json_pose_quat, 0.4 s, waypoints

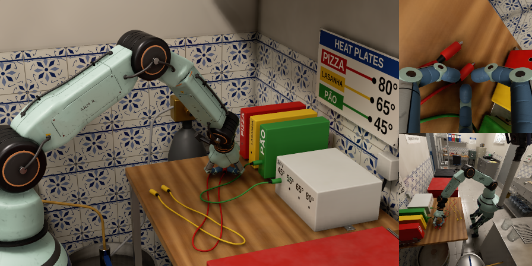R 591 331 19, 25 58 -78, 95 3 32, 18, tips 0 -17 133, 15 9 133, -14 9 133. Base. Camera -13 -1258 817, 29 88 -37, 95 -31 0
{"arm": {"position": [0.591, 0.331, 0.019], "rotation": [0.105, -0.622, -0.708, -0.318], "gripper": 0.018, "thumb": [0.000, -0.017, 0.133], "index": [0.015, 0.009, 0.133], "middle": [-0.014, 0.009, 0.133]}, "base": [0.000, 0.000, 0.000]}

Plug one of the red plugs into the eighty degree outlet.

{"arm": {"position": [0.592, 0.332, 0.007], "rotation": [0.105, -0.621, -0.708, -0.319], "thumb": [0.000, -0.017, 0.132], "index": [0.014, 0.009, 0.133], "middle": [-0.014, 0.008, 0.133]}}
